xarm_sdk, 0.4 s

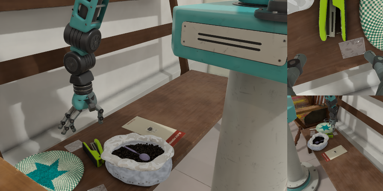R 490 172 99, 0 0 -100, 20 98 0, 80, tips 0 -48 122, 19 85 109, 0 47 123, -19 85 109. Camera -164 539 546, 65 -63 -42, -70 -72 0
arm.set_servo_cartesian([489.6, 172.1, 99.4, -179.8, 0.0, 168.5])
arm.set_gripper_position(644)
arm.move_thumb(0.0, -48.3, 121.9)
arm.move_index(19.3, 85.3, 108.9)
arm.move_middle(0.0, 46.8, 123.1)
arm.move_ring(-19.3, 85.3, 108.9)

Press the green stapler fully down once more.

arm.set_servo_cartesian([489.6, 172.4, 143.0, -179.6, -0.3, 168.4])
arm.set_gripper_position(652)
arm.move_thumb(0.0, -49.6, 121.7)
arm.move_index(19.3, 86.1, 108.2)
arm.move_middle(0.0, 47.2, 123.0)
arm.move_ring(-19.3, 86.1, 108.2)
